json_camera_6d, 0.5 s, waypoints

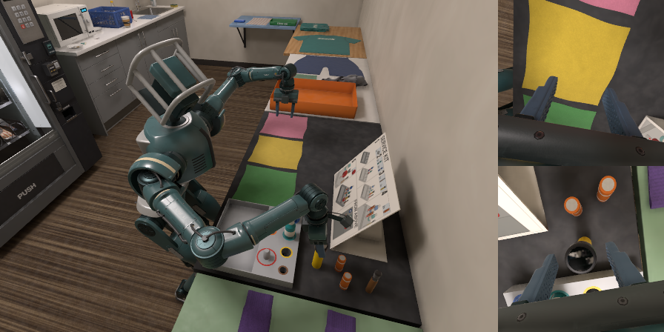R 230 245 851, 27 77 58, -24 63 -74, 63. L 175 -254 1324, 1 77 63, 97 14 -19, 60. Base. Camera 863, -2 -77 -64
{"right": {"position": [0.230, 0.245, 0.851], "rotation": [0.933, -0.064, -0.354, -0.236, 0.633, -0.737], "gripper": 0.063}, "left": {"position": [0.175, -0.254, 1.324], "rotation": [0.230, -0.618, 0.752, 0.973, 0.137, -0.185], "gripper": 0.060}, "base": [0.000, 0.000, 0.000]}

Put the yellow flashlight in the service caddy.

{"right": {"position": [0.235, 0.269, 0.870], "rotation": [0.933, -0.065, -0.354, -0.235, 0.634, -0.736], "gripper": 0.063}, "left": {"position": [0.175, -0.254, 1.325], "rotation": [0.230, -0.618, 0.752, 0.973, 0.138, -0.185], "gripper": 0.060}, "base": [0.000, 0.000, 0.000]}
